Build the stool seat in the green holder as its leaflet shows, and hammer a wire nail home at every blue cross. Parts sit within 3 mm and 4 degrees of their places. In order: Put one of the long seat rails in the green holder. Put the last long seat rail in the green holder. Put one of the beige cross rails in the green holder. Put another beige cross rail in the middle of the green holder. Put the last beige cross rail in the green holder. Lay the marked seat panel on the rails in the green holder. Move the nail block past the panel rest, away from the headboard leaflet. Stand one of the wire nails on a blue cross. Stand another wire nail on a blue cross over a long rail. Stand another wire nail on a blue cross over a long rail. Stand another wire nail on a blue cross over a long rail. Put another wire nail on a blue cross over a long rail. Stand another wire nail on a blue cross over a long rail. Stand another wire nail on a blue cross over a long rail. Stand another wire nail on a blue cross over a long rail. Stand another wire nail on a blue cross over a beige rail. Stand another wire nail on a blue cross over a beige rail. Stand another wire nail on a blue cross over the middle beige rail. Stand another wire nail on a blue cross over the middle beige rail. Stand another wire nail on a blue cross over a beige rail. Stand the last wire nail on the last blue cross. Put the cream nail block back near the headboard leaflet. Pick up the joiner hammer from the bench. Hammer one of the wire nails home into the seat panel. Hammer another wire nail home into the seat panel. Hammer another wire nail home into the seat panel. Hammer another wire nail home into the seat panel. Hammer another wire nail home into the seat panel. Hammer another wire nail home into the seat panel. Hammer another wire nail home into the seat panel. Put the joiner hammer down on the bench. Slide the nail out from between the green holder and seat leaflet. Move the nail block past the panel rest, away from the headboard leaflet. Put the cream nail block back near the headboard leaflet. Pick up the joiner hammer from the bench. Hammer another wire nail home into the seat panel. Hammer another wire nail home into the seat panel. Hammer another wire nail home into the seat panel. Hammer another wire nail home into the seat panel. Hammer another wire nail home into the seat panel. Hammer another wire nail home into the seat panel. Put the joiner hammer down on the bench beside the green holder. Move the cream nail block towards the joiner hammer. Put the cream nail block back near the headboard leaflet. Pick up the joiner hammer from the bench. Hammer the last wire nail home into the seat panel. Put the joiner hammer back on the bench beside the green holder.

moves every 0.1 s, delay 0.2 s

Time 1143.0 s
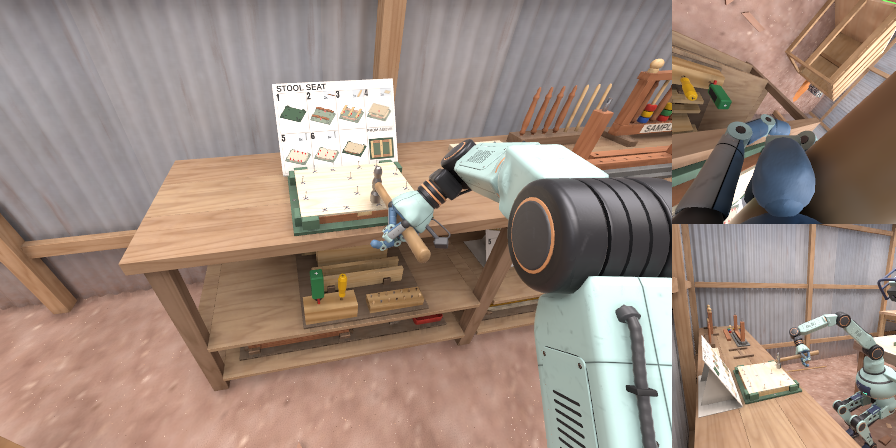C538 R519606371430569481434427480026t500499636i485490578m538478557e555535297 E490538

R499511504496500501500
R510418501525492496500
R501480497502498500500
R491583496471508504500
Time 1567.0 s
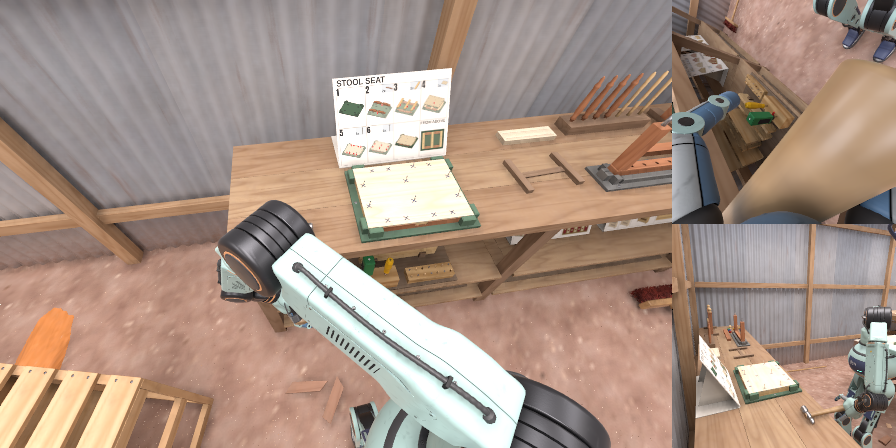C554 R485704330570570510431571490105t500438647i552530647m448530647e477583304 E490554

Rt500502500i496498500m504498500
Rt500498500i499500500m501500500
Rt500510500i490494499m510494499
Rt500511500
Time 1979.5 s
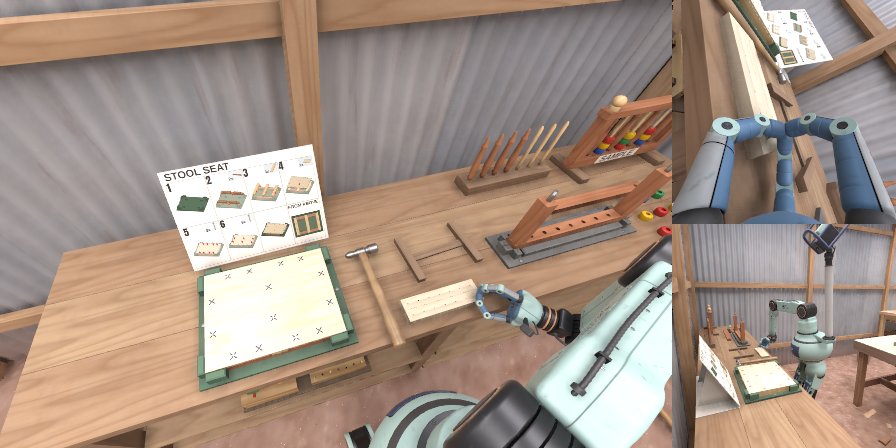C551 R595680343412505547537447576000t500493632i507505633m494504633e627593305 E484551

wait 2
R500500500
R500499500
hold
R500499501t500501499i495497496m502499499
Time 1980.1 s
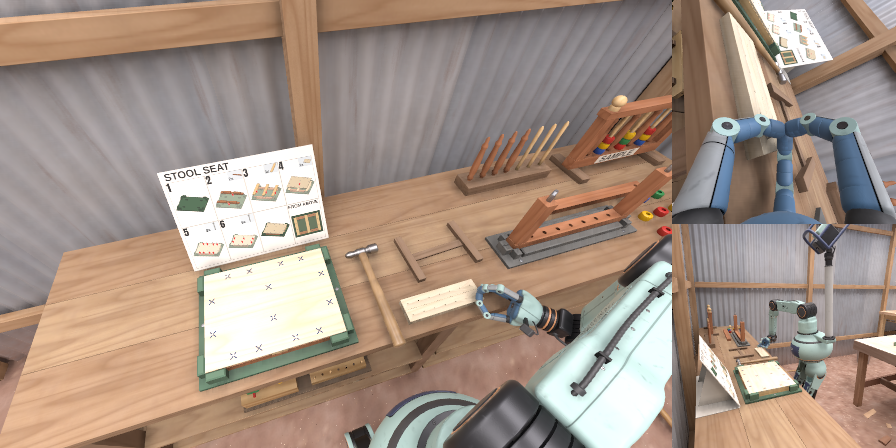C551 R595680342412505547537447576000t500493632i507504633m494504633e627593305 E484551

hold
hold
Rm502500499
hold
hold
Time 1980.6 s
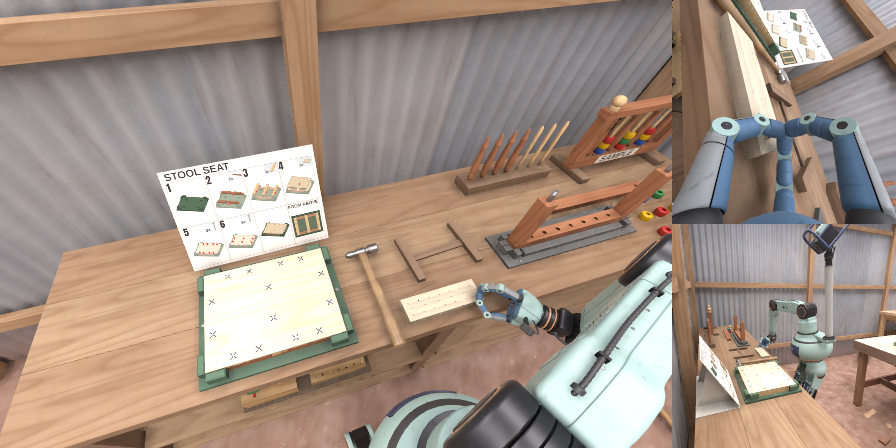C551 R595679343412505547537447576000t500493632i507504633m494504633e627593305 E484551

hold
hold
hold
hold
hold
hold
R500501501
hold
R500500500
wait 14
R500501500
hold
hold
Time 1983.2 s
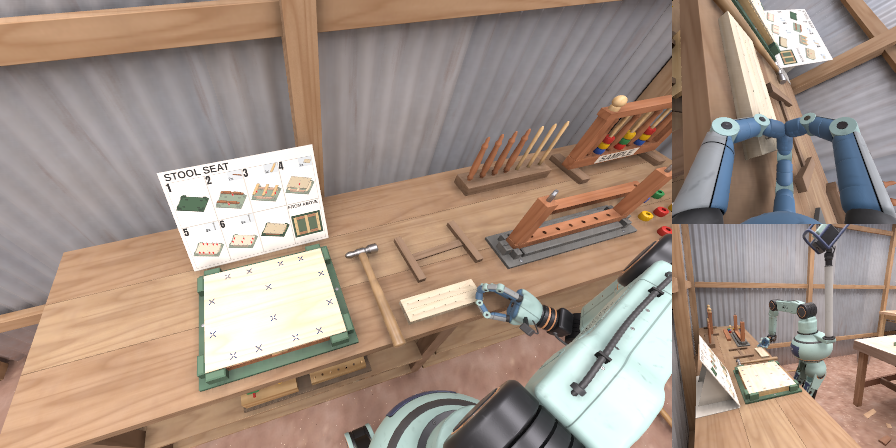C551 R595679343412505547537447576000t500493632i507504633m494504633e627593305 E484551

hold
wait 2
R500501500
hold
hold
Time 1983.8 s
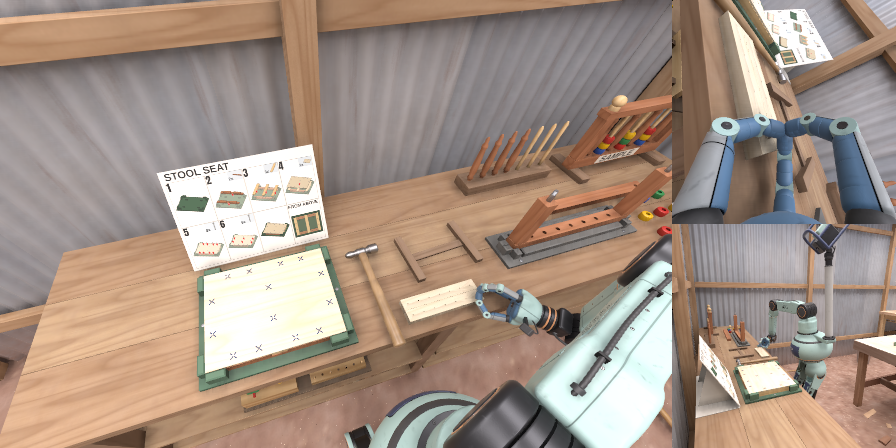C551 R595680343412505547537447576000t500493632i507504633m494504633e627593305 E484551

Rt500503498i495496495m503499498
Ri495497496
Rm504498497
R500501500
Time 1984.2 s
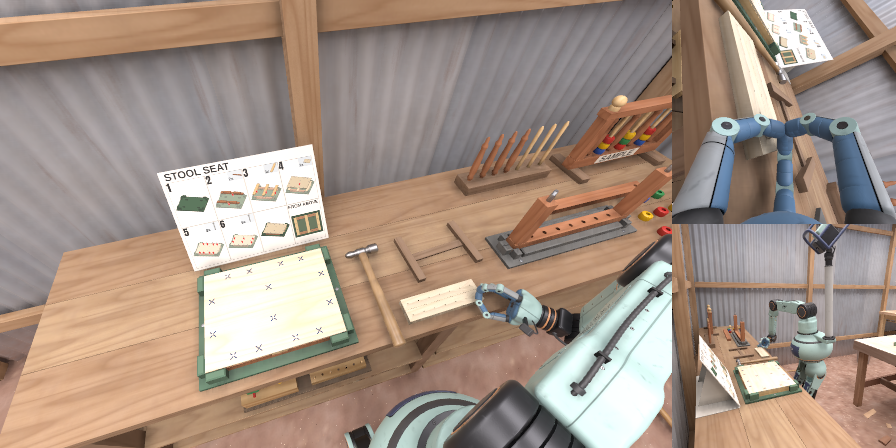C551 R595680343412505547537447576000t500493632i507504633m494505633e627593305 E484551

hold
hold
R501499500
R501498500
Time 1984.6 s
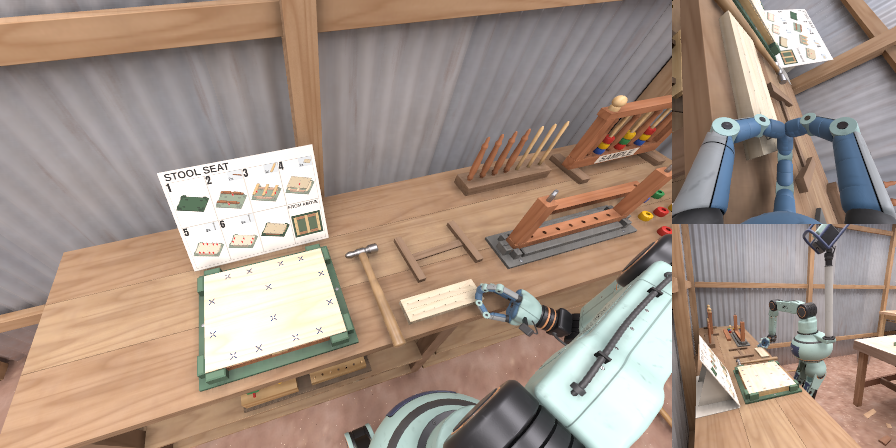C551 R595680343412505547537447576000t500493632i507505633m494505632e627594305 E484551

R500497500
R499497501
hold
hold
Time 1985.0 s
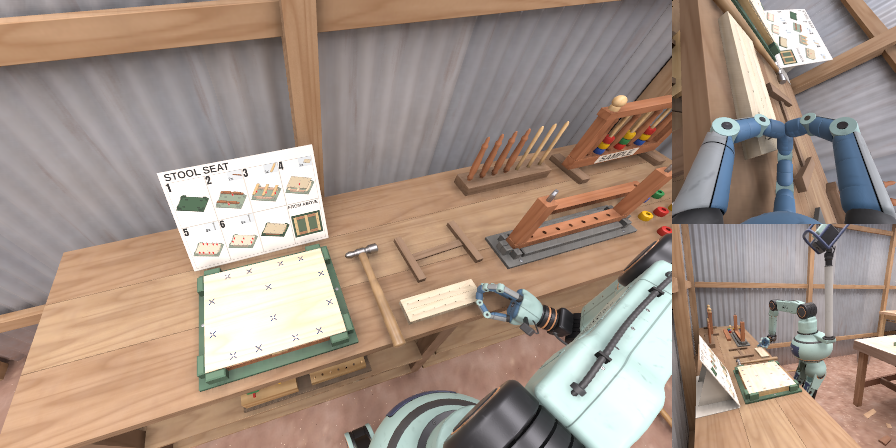C551 R595679343412505547537447576000t500493632i507504633m494505632e627593305 E484551

hold
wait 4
R499500499
R499501499
R499502499
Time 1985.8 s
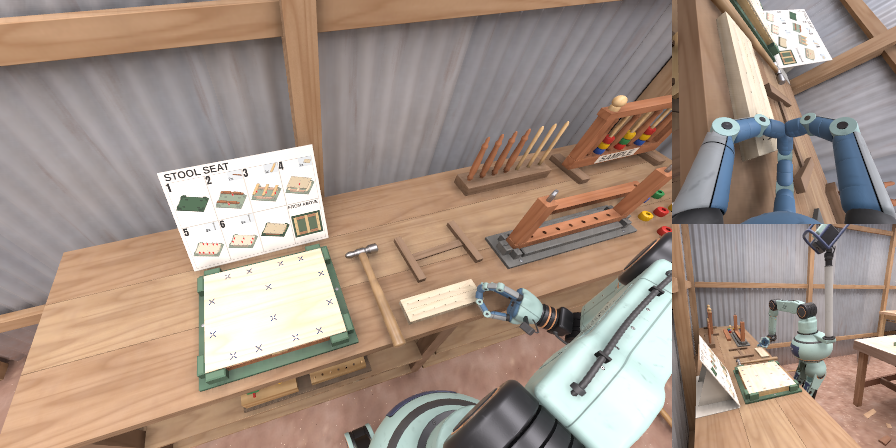C551 R595679343412505547537447576000t500493632i507504633m494505632e626592305 E484551

hold
R500501500
R500501500
R500501500
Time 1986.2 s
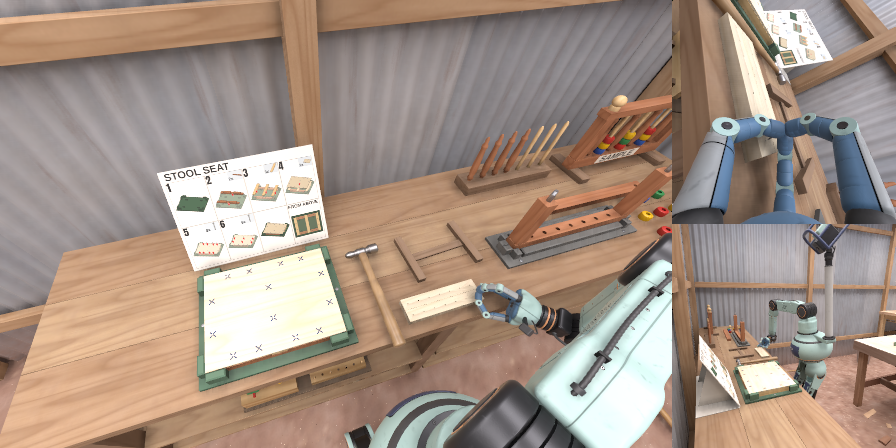C551 R594679343412505547537447576000t500493632i507504633m494505632e627593305 E484551

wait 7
R500501500
hold
Ri494497496m503498498
hold
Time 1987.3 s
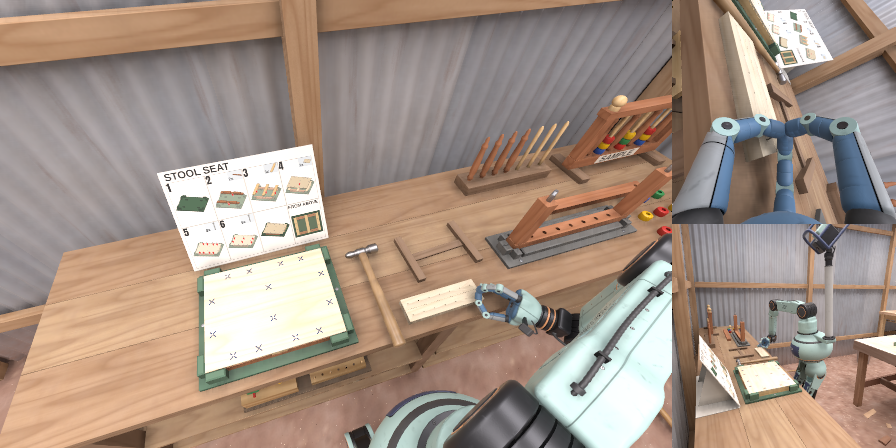C551 R595680343412505547537447576000t500493632i507504633m494505632e627593305 E484551

hold
hold
R500501500
hold
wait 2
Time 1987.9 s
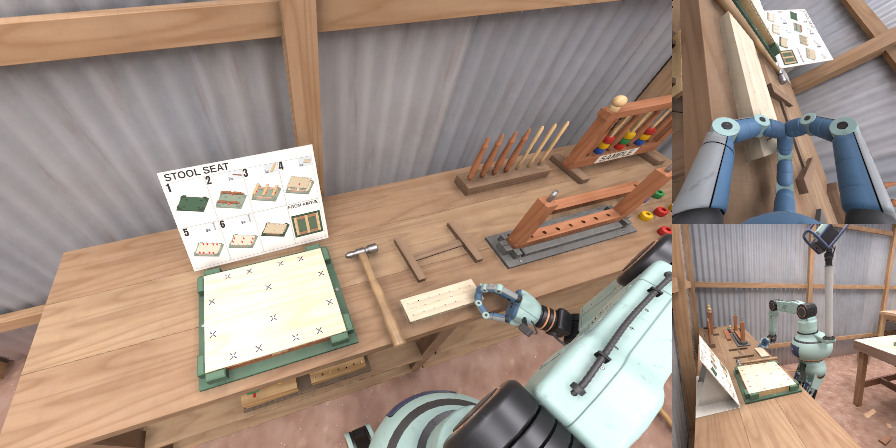C551 R594680343412505547537447576000t500493632i507504633m494505633e627593305 E484551

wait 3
R501501500
hold
R501501500m503497498
hold
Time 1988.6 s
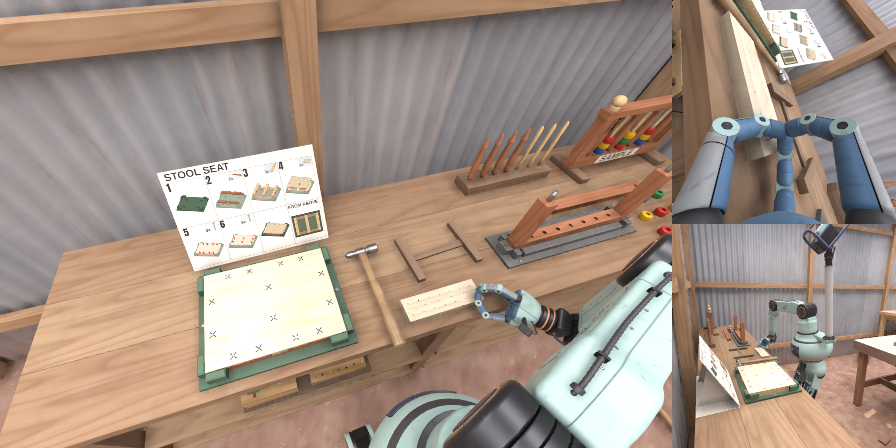C551 R594680343412505547537447576000t500493632i507504633m494505633e627594305 E484551

hold
hold
hold
R501501500
hold
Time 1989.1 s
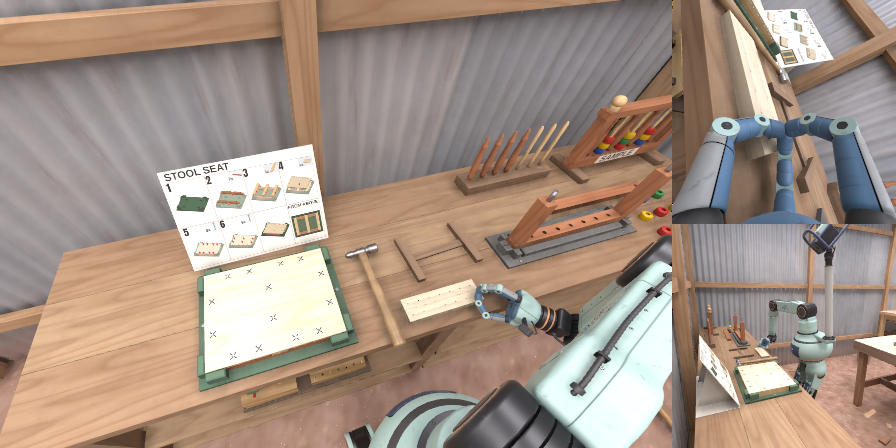C551 R595680343412505547537447576000t500493632i507504633m494505633e627594305 E484551

hold
hold
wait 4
R500501500
hold
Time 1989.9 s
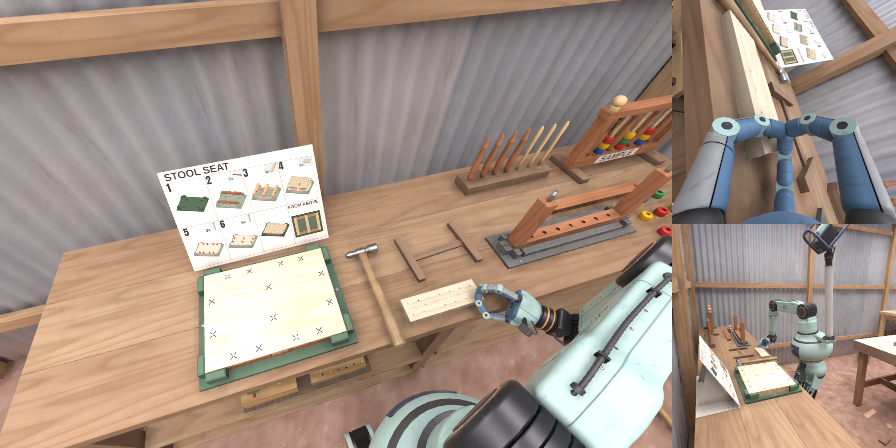C551 R595680343412505547537447576000t500493632i507504633m494505633e627594305 E484551

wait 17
Rm502497498
hold
hold
hold
hold
hold
hold
hold
hold
hold
hold
hold
hold
R500500499
hold
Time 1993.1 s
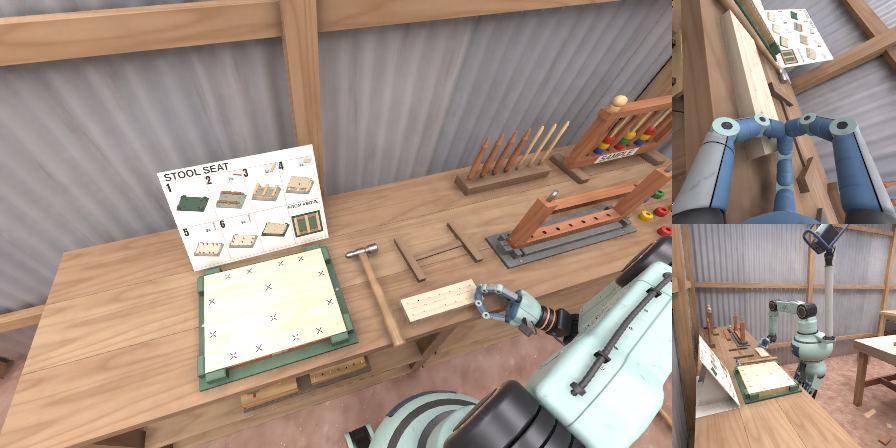C551 R595680343412505547537447576000t500493632i507504633m494505633e627594305 E484551

Rm501497498
Ri495498496
hold
hold
hold
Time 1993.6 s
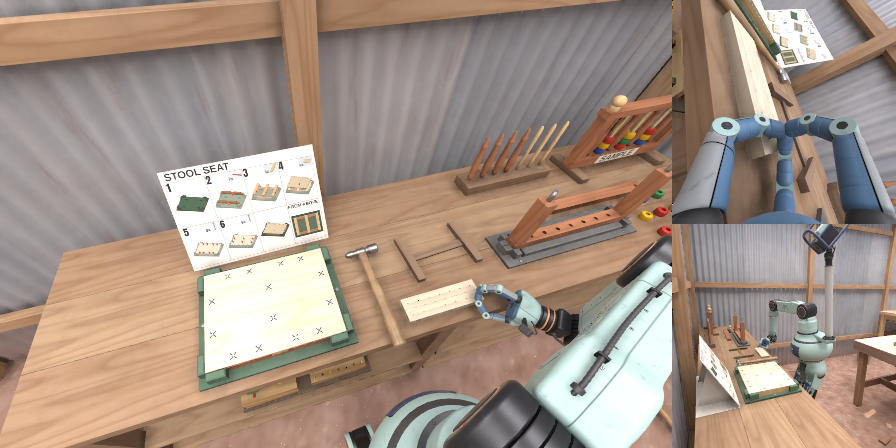C551 R595680343412505547537447576000t500493632i507504633m494505633e627594305 E484551

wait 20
R500500501
hold
Rm501496499
Rt500502499i496498497m501497499
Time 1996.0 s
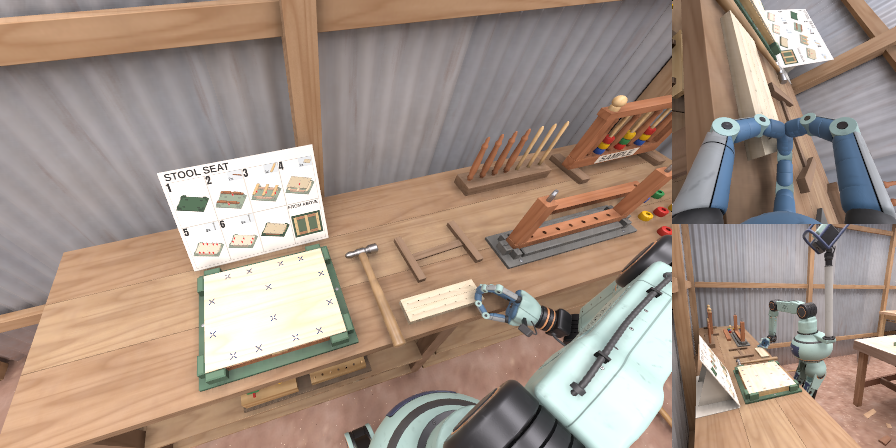C551 R595680343412505547537447576000t500493632i507504633m494505632e627594305 E484551

hold
Ri496498498
hold
hold
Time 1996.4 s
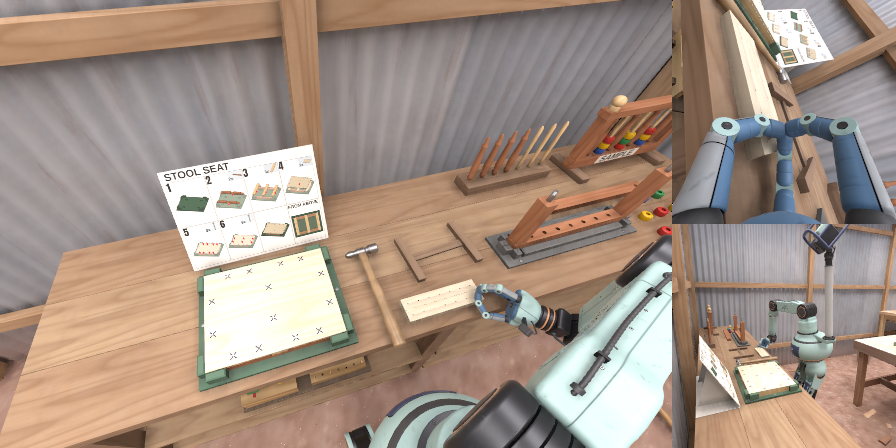C551 R595680343412505547537447576000t500493632i507504633m494505632e627594305 E484551

hold
hold
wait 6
R499501500
hold
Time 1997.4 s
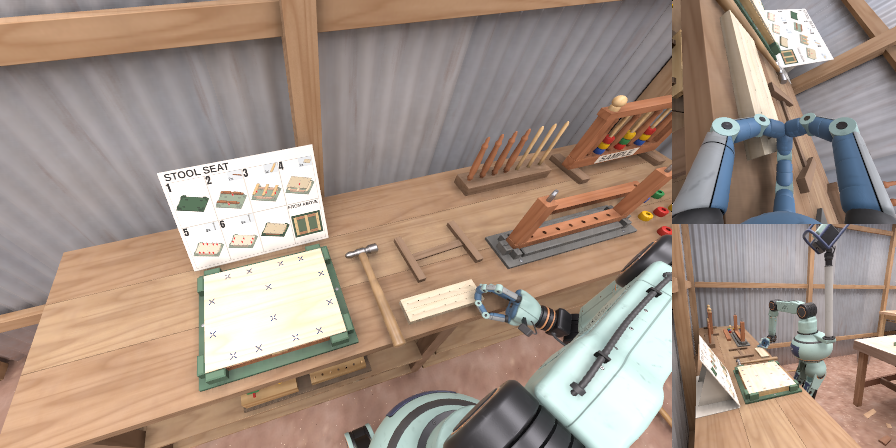C551 R595680343412505547537447576000t500493632i507504633m494504633e627594305 E484551

hold
Ri496497497m502497498
Rt500503498
Ri495497496
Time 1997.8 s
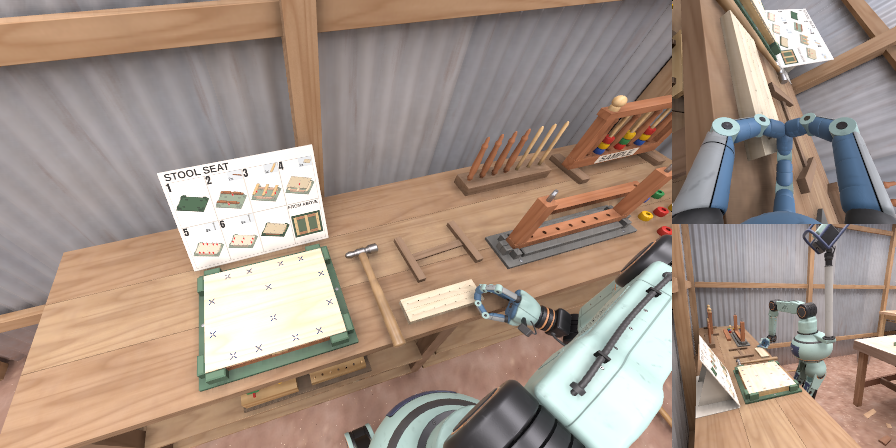C551 R595681343412505547537447576000t500493632i507504633m494504633e626594305 E484551

hold
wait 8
R500500500
R501500500
Ri496497497
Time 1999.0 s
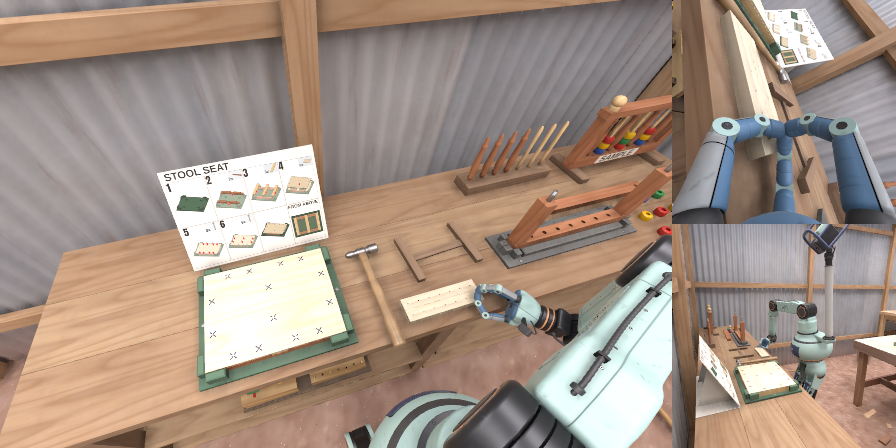C551 R595681343412505546537447576000t500493632i507504633m494504633e627594305 E484551

Rt500502498i496498497m501498499
hold
hold
hold
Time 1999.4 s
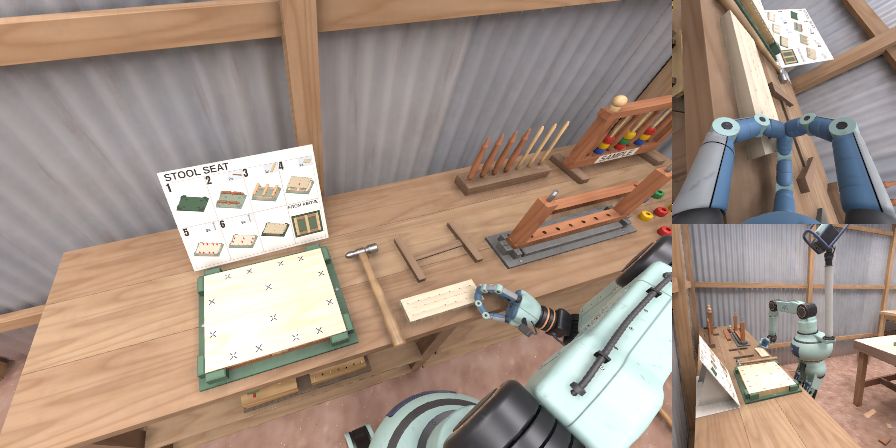C551 R595680343412505547537447576000t500493632i507504633m494504633e627594305 E484551

R501500500
hold
R501500500t500502499m503498498
hold
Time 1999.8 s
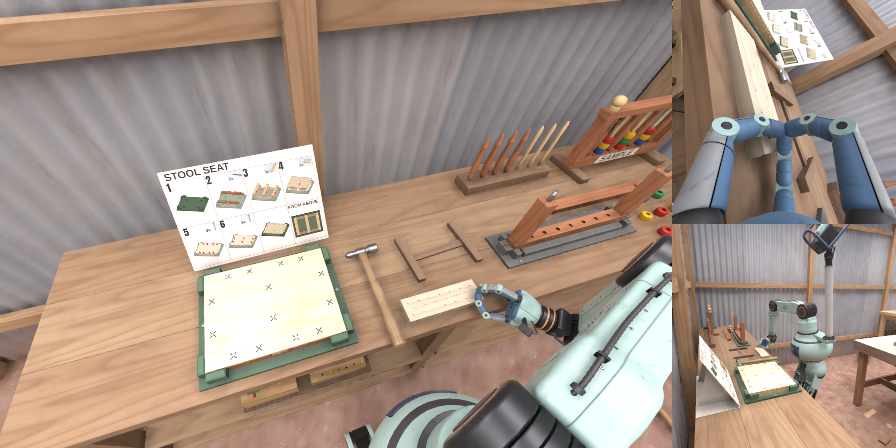C551 R595680343412505547537447576000t500493632i507504633m494504633e627594305 E484551

hold
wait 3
R501500500
hold
hold
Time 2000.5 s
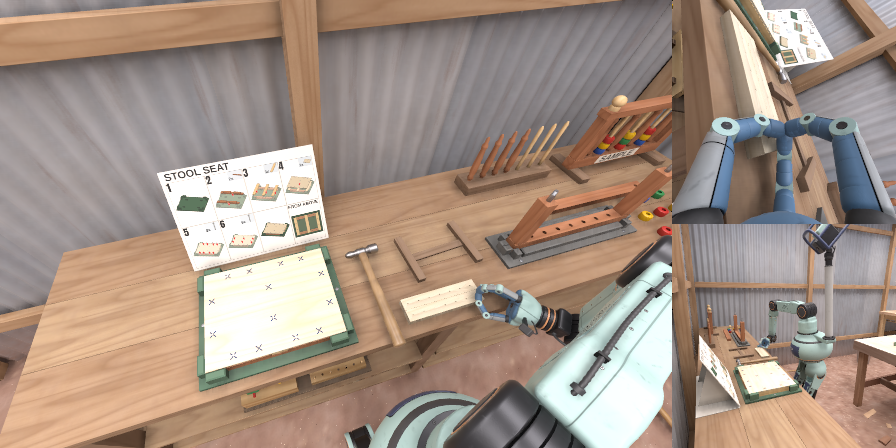C551 R595680343412505547537447576000t500493632i507504633m494504633e627594305 E484551

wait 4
R500501500
hold
hold
Rm503498497
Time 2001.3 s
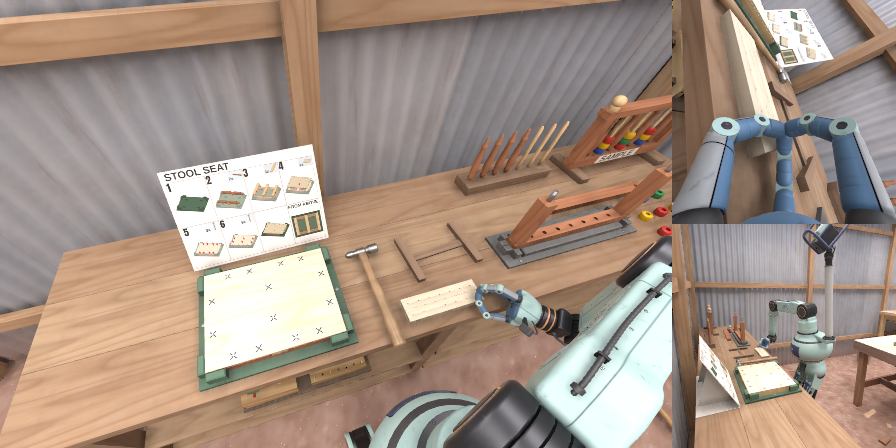C551 R595681343412505547537447576000t500493632i507504633m494504633e627594305 E484551

Rt500503498i495497497m504497497
hold
hold
R500501500i495497496
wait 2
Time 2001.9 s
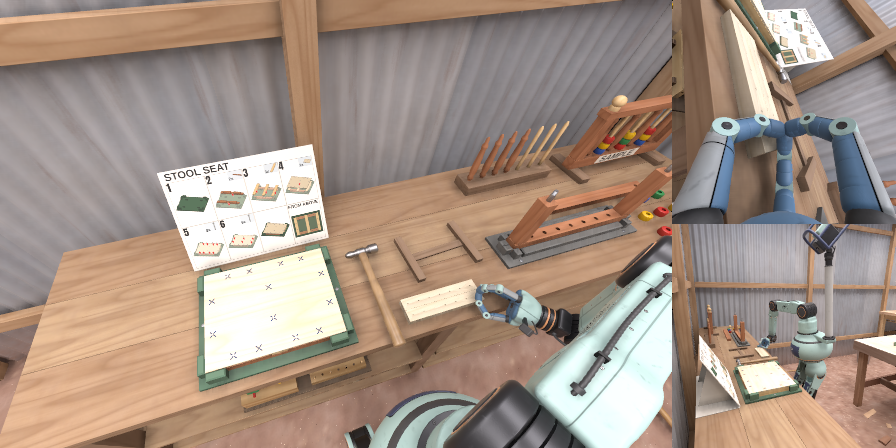C551 R595681343412505547537447576000t500493632i507504633m494504633e627594305 E484551

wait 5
Rt500502498i496498497m503498497
R501500500t500501499i499499499m501499499
Rt500499500i501501500m499501500
Rt500497500i503502500m497502500
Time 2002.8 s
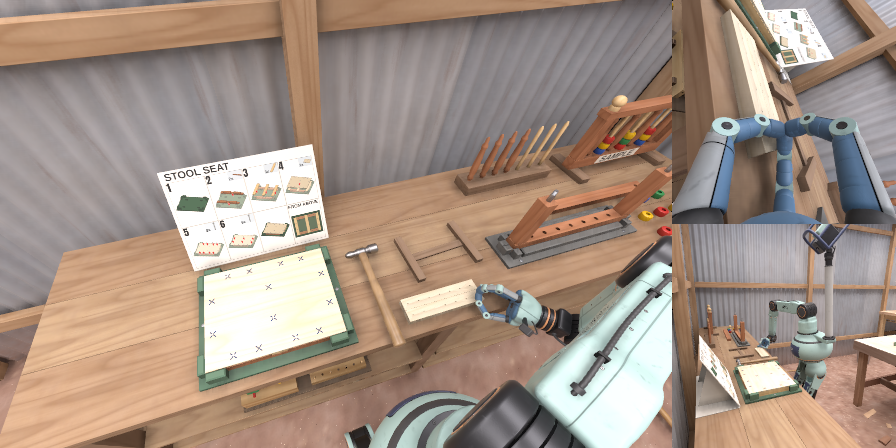C551 R595681343412505547537447576000t500493632i507504633m494504633e627594305 E484551

Rt500493500i505503500m494503500
Rt500492500
Rt500492501
Rt500494501
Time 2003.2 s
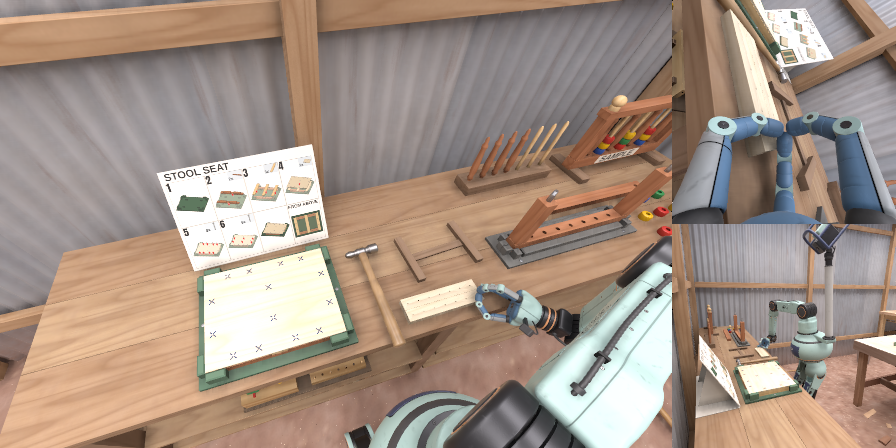C551 R595681343412505547537447576007t500489632i511506633m490506633e627594305 E484551

hold
R499500500
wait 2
R500499500t500500502
R501499500
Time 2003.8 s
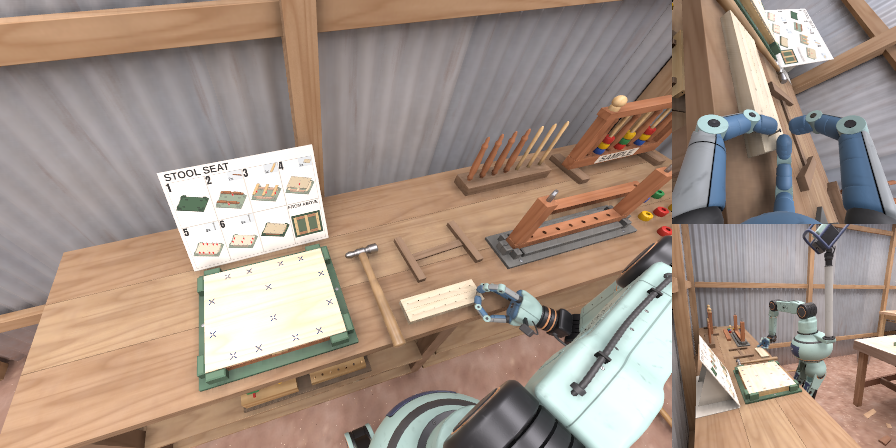C551 R595680343412505547537447576015t500483632i513507633m488507633e627594305 E484551

R503499499t500501501
R506499497t500502500
R508498496t500502499
R508496495
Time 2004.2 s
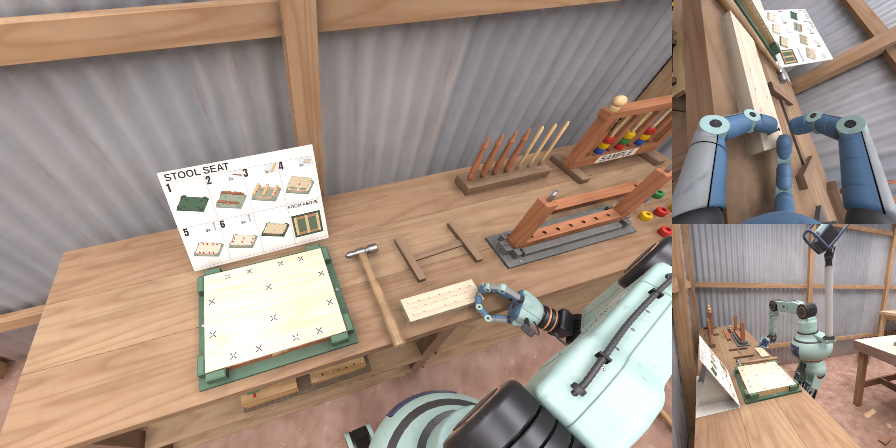C551 R596680342412505547537447576014t500483634i513507633m488507633e627594305 E484551

R508495495t500501499
hold
hold
hold
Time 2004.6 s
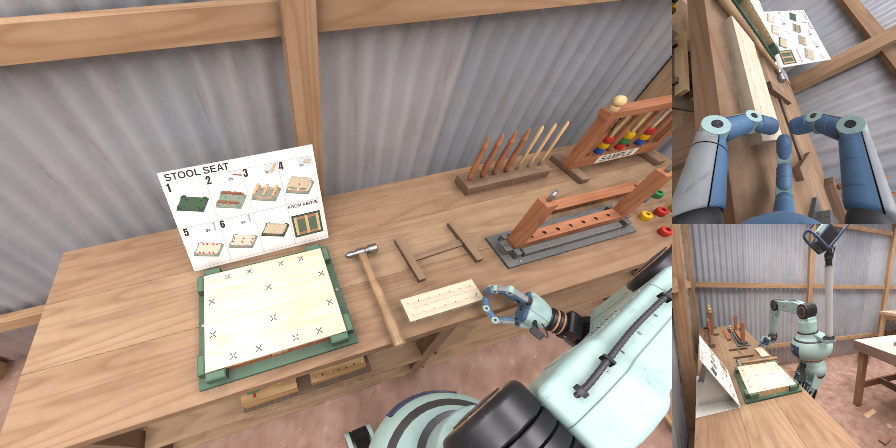C551 R600678340412505547537447576013t500485633i513507633m488507633e629593302 E484551

R500489500
R500476500t500499500i501501500m498501500
R500463500
R497459499498498499500
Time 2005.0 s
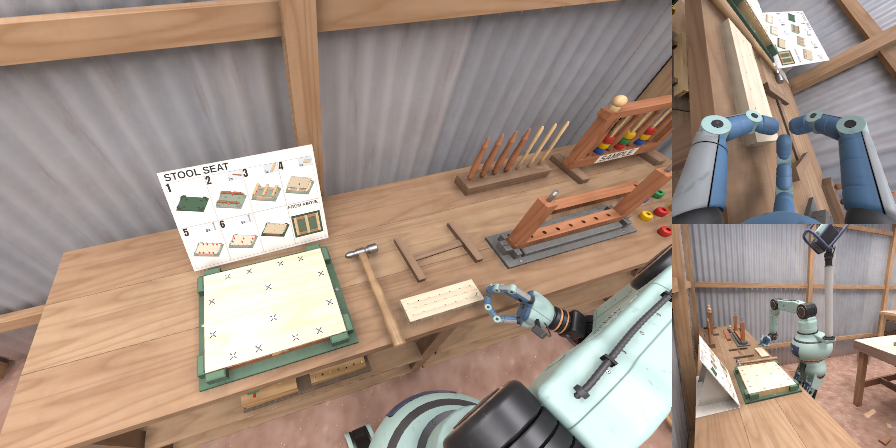C551 R600675340412505547537447576013t500485633i513508633m488507633e628591302 E484551

R487475497489492494500
R476497495481487488500
R474508492478485483500
R478511490477484481500
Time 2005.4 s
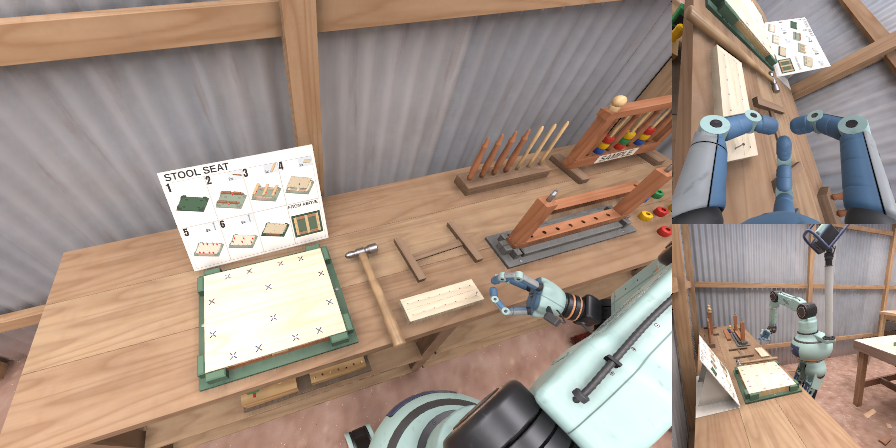C550 R596663339409516539528454584016t500484633i514508633m486508633e625574303 E484551

R484511488478485478500
R489509488481487476500
R495506490484488473500
R501504492487489471500
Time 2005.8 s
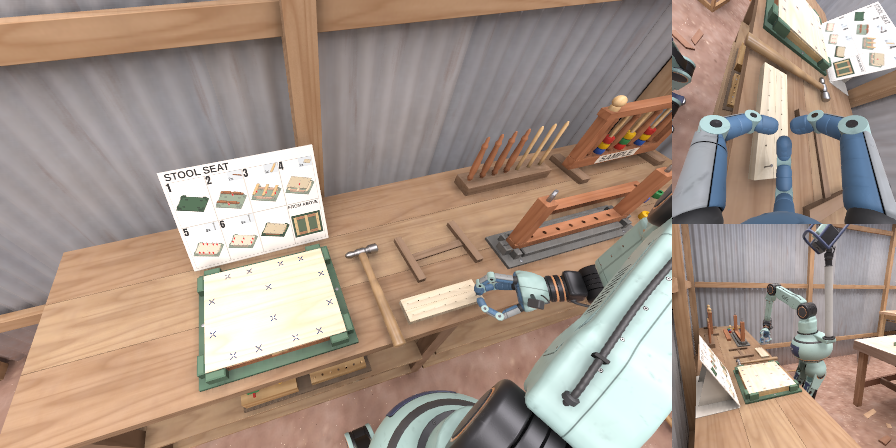C551 R587668334414551509498480598016t500484633i514508633m486508633e613559310 E484551

R506501496491490469500
R510497501495491468500
R512491508499492468500
R513486515504493468500
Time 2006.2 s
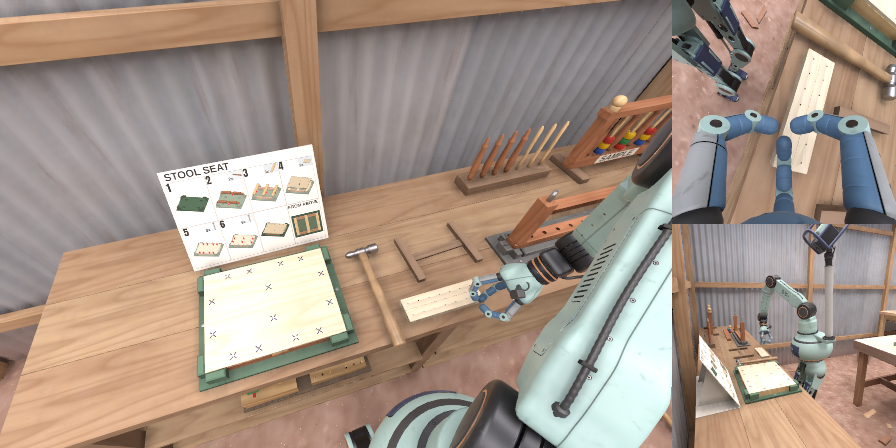C551 R589671330445583487479501598016t500484633i514508633m486508633e597543312 E484551

R511483523510494469500
R508485528513494472500
R504506520509496483500
R502529509504498493500
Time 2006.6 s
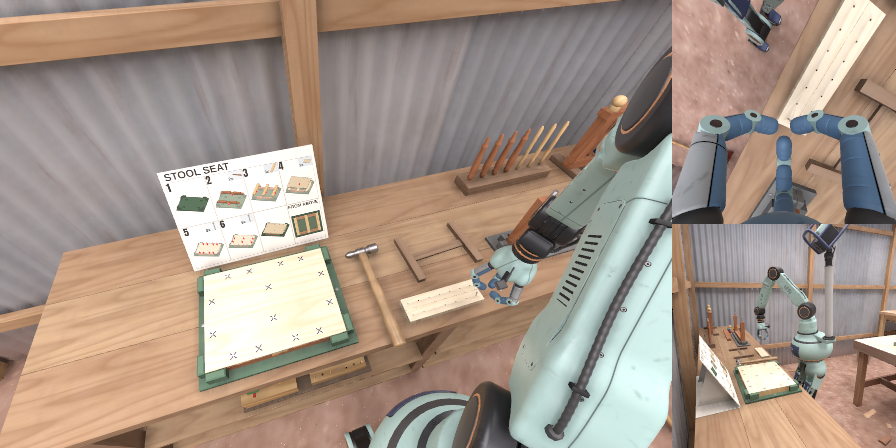C551 R596665338489599494472503596016t500484633i514508633m486508633e579528309 E484551

R502534502
R501524500
R499512500
R499504500
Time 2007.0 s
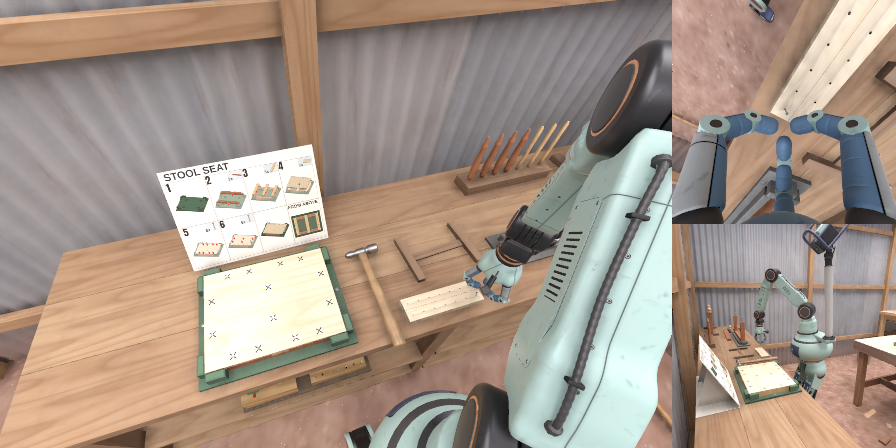C551 R597675342500600499469501595016t500484633i514508633m486508633e577531314 E484551

hold
hold
hold
R499506499
R499511499
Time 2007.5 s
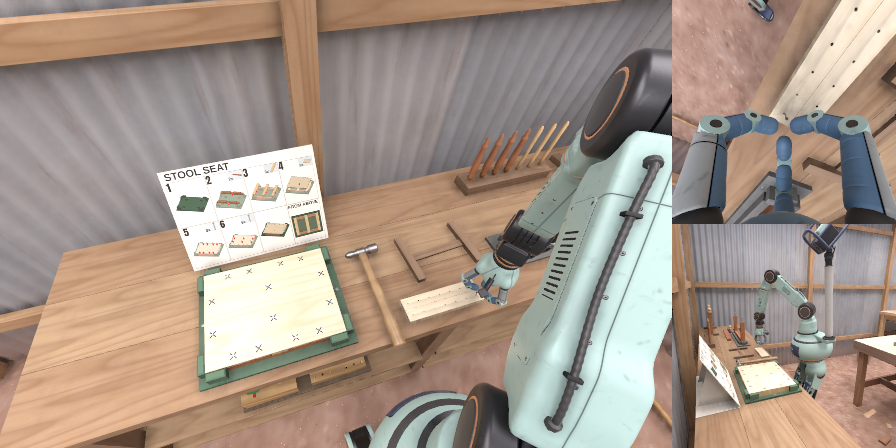C551 R597677342500600499469501595016t500484633i514508633m486508633e578534316 E484551

R499512500
R499511500
R500511500
R500510500
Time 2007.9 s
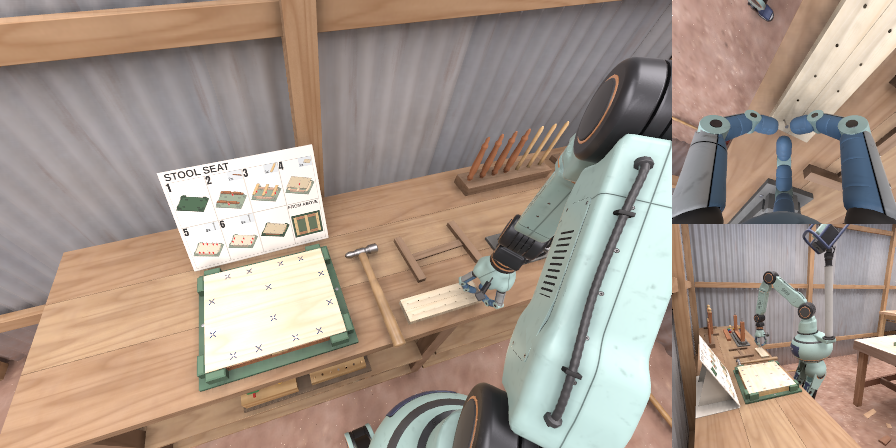C551 R596681342500600499469501595016t500484633i514508633m486508633e579536318 E484551

R500506500
hold
hold
Rt500505500i495497500m505497500
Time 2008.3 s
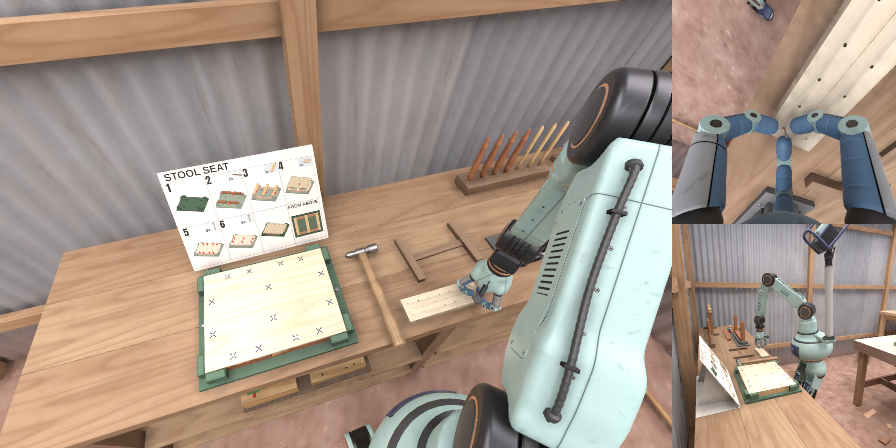C551 R596685342500600499469501595016t500484633i514508633m486508633e580540320 E484551

hold
Rt500505500
Rt500505500i495497499m505497499
Rt500505500i495497500m505497500
Rt500505500i495497500
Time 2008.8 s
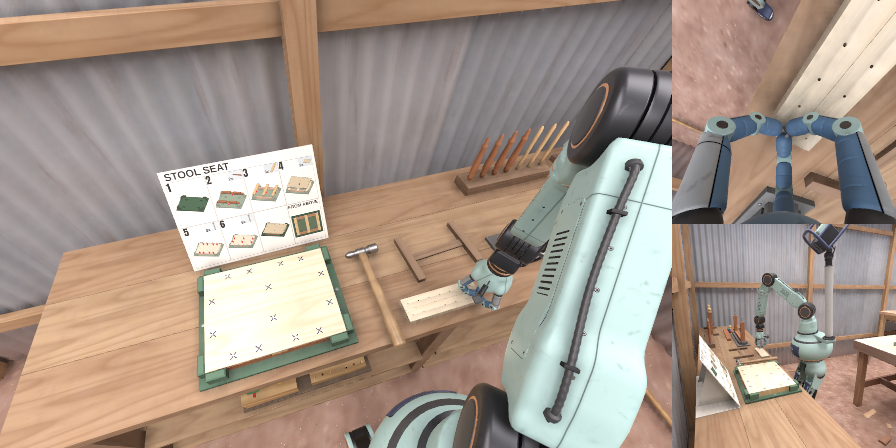C551 R596685342500600499469501595006t500490633i509506633m490506633e580540320 E484551

Rt500500499i499499499m501500499
Rt500502498i497498496m503498496
Rm504498496
Rt500503498i496497497
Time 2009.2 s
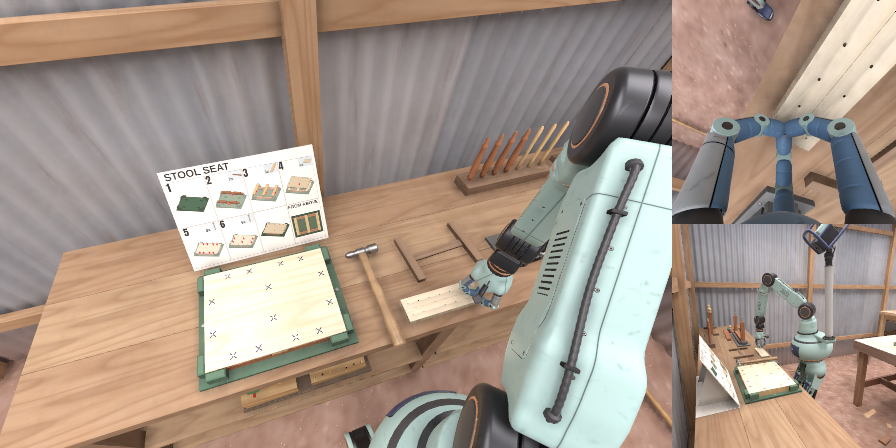C551 R596685342500600499469501595000t500492633i506504634m493504633e580539320 E484551

hold
hold
Rt500507495i491494492m510494492
Rt500514490i483490484m518490484
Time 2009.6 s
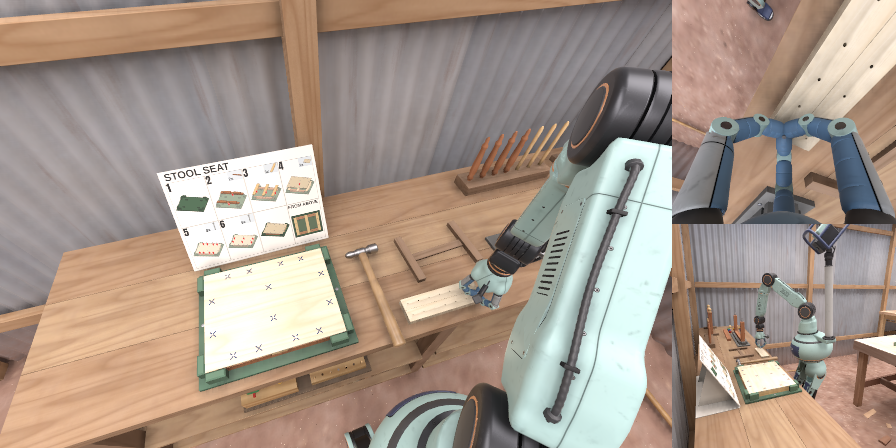C551 R596685342500600499469501595000t500493632i506504633m493504632e580540320 E484551

Rt500519484i477487474m524486474
Rm523486476
R500498500
R500496500
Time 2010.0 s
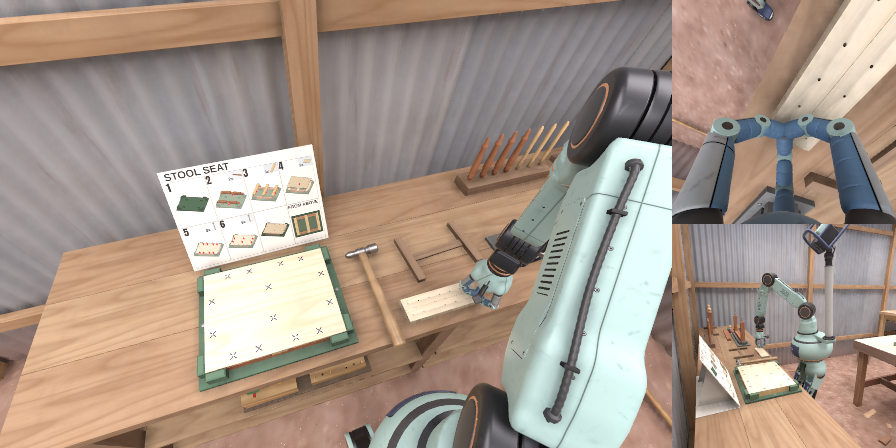C551 R596685342500600499469501595000t500494632i505503632m494504632e580540320 E484551

R500495500
R500496500
hold
hold
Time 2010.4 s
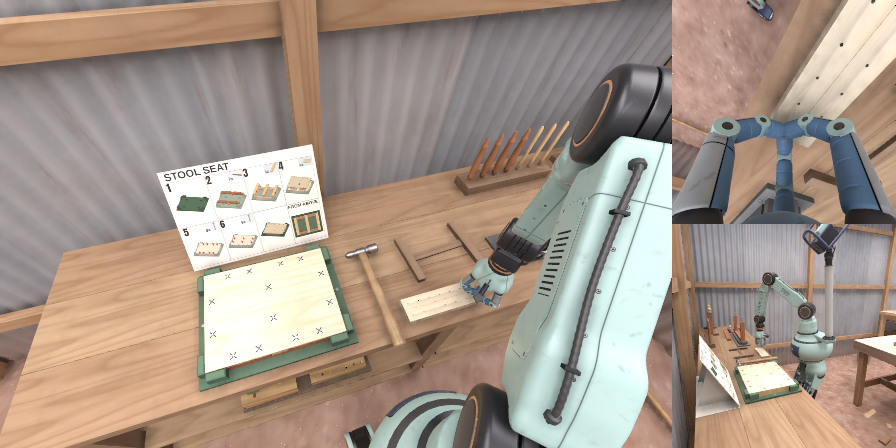C551 R596683342500600499469500595000t500494632i505503632m494504632e579538319 E484551

hold
hold
hold
R500493500
R500484500i478487476
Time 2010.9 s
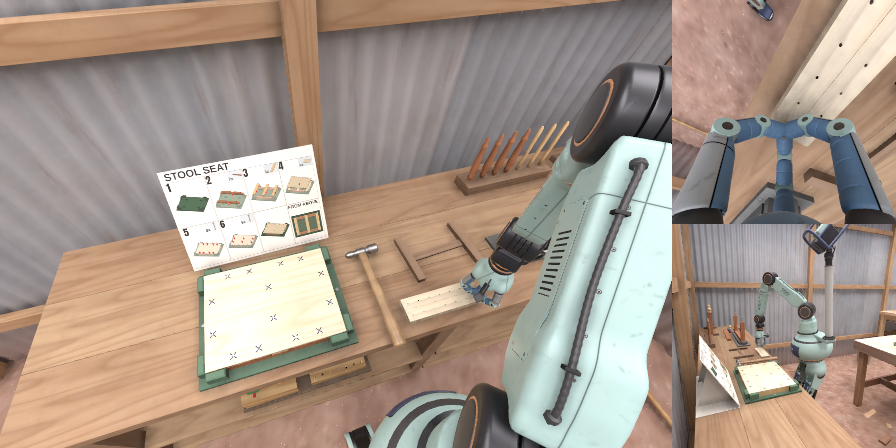C551 R596683342500600499469501595000t500494632i505503632m494504631e579538319 E484551

R500476500
R500470500
R498460499
R493454499
